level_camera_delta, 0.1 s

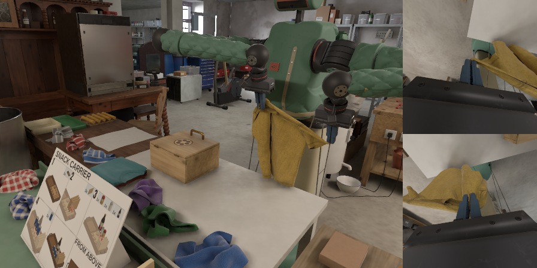R 249 267 1068, 21 95 22, -73 1 68, 5. L 464 334 879, 19 95 23, -74 -2 67, 2. Camera 616, 1 35 94, 100 -2 0

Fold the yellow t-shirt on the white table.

R482523481498499502495 L487524485496500501498
